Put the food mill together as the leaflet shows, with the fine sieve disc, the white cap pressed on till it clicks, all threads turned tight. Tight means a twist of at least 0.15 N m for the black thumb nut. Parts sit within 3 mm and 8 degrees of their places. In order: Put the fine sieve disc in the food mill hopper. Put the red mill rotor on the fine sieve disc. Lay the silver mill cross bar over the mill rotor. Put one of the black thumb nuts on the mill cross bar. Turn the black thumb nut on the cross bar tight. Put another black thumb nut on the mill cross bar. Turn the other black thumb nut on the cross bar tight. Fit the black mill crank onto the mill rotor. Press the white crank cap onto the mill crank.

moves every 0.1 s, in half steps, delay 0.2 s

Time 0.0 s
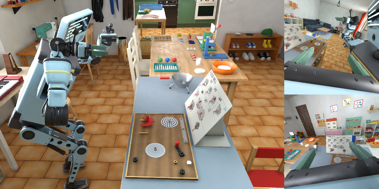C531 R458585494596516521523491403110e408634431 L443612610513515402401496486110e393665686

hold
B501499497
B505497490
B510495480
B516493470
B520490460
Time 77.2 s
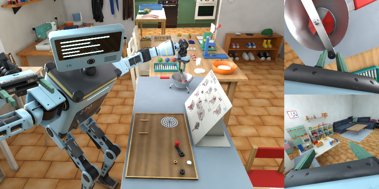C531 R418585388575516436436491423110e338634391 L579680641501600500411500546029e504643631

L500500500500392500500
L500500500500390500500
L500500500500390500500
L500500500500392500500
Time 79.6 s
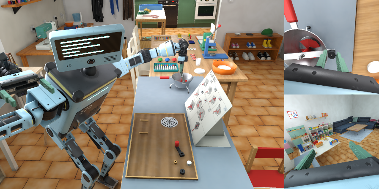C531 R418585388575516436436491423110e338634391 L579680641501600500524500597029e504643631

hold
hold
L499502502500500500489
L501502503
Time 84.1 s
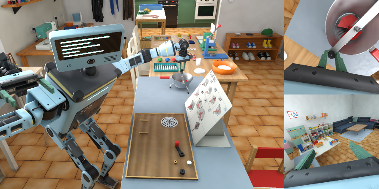C531 R418585388575516436436491423110e338634391 L579680641501600500406501467023e505644630

hold
hold
L501496498
L498478488498500499500
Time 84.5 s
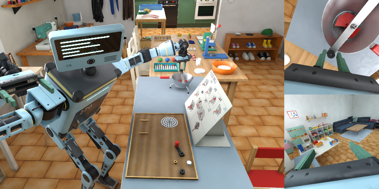C531 R417585388575516436436491423110e338634391 L579680641501600500405501468033e504644631

L496460474
L492460453500498496500
L489472430499498493500e465442524
L485480415501498487500e454428526
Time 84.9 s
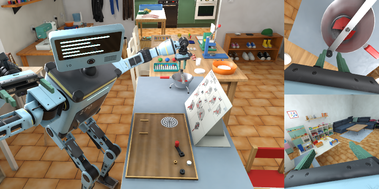C531 R418585388575516436436491423110e338634391 L579674636502600499405501468033e505644630

L487488405503496477500e448430523
L486494402506494470500e452448521
L487498405506494466500e461464516
L488498403504496465500e473470508
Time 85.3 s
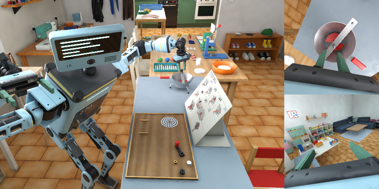C531 R417585388575516436436491423110e337634391 L576670618515599503407515466033e496630636

L486498400504496467500e488486503
L486498396500496470503
L487500394494496478500
L485502393490498487500
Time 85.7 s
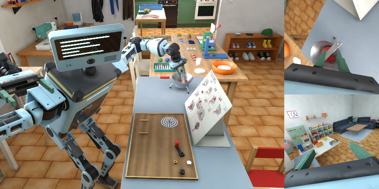C531 R417585388575516436436491423110e338634391 L573670593542590509417542464036e490625637

L483502394488500493500
L481504394486500496500
L481506394485500500500
L482508392485500500500
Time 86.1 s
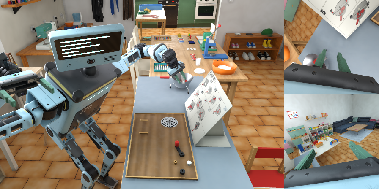C531 R417585388575516436436491423110e338634391 L569670569548588501420545459036e503640632

L482506392485500500500e565584419
L480506391486500503500e556540426
L479506393486502503500e547520431
L481508394486502503500e542516429
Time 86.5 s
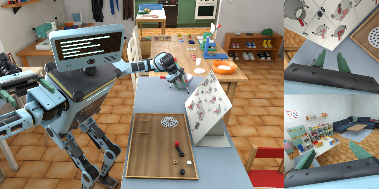C531 R418585388575516436436491423110e337634391 L565671548548587492420540454036e515658619

L481510394485502504500e538508427
L480510391485502504500e536504428
L479510393487500505500e532512422
L478510395487502505500
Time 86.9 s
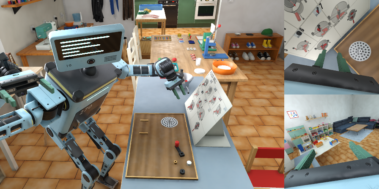C531 R418585388575516436436491423110e337634391 L560673521545587481419532451036e526662599

L481512394487502505500
L481512394489502506503
L481512394489502506500
L480514395491502507500
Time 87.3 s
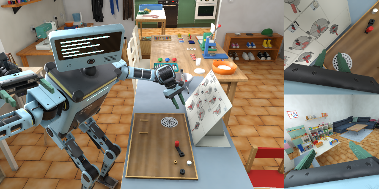C531 R418585388575516436436491423110e337634391 L556676497541587473417523450036e531666579

L480514395491502507500
L481514394491500505500
L481516394492502508500
L480516395493502510500
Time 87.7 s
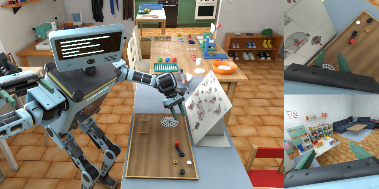C531 R418585388575516436436491423110e337634391 L552679477537587468416516449039e532668565

L481518398495502511500
L481520398497504512500
L482522396497504512500
L484524397498502510500
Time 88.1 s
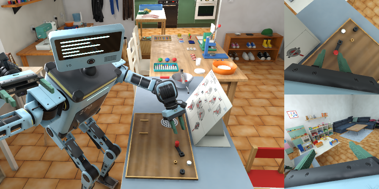C531 R418585388575516436436491423110e337634391 L547683451528589464414507450039e528668540

L485528398497500507500
L489532399
L493536401496498500500
L497538416494498498500
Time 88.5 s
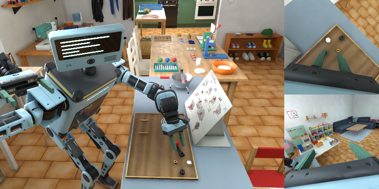C531 R417585388575516436436491423110e337634391 L544689431522590463413501451039e522665525

L502538440494498498500
L504528465
L504514486
hold
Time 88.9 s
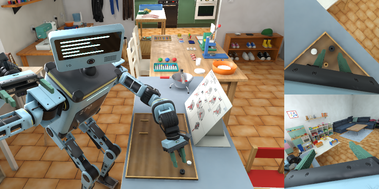C531 R417585388575516436436491423110e337634391 L544697414523589461414500449039e512662510

hold
hold
hold
L506516496
L510530491
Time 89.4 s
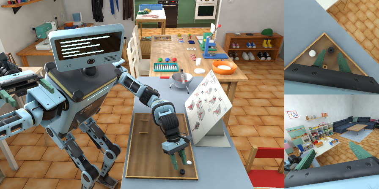C531 R417585388575516436436491423110e337634391 L544698413524589460414500449039e510662509

L507532488
L507524490
L502512494
hold
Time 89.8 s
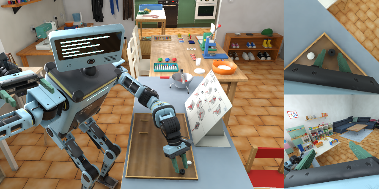C531 R418585388575516436436491423110e337634391 L546703411523589460414500449039e507662506

hold
L502500501
L502500501500500500474
hold
L500500500
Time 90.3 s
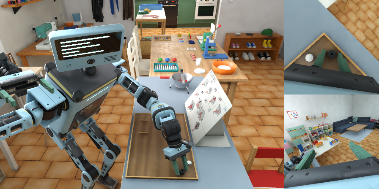C531 R417585388575516436436491423110e337634391 L546704411523589460414500449039e507662506

hold
hold
hold
hold
hold
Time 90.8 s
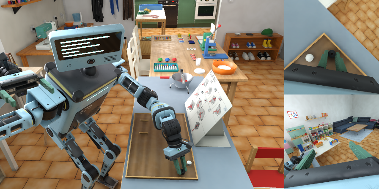C531 R417585388575516436436491423110e337634391 L546704411524589460414500449023e507662506

L502478512500496500500
L505456528500490500500
L512452558500484500500
L514456583502478501500e549526569
L517462597502476501500
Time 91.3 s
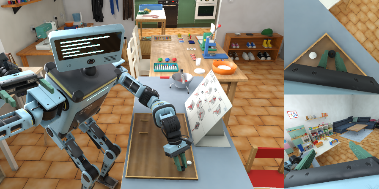C531 R417585388575516436436491423110e338634391 L547698416526588461417500445023e513663512

L516468599502476501500
L515472600502476501500
L515476600502476501500
L517476601502476501500
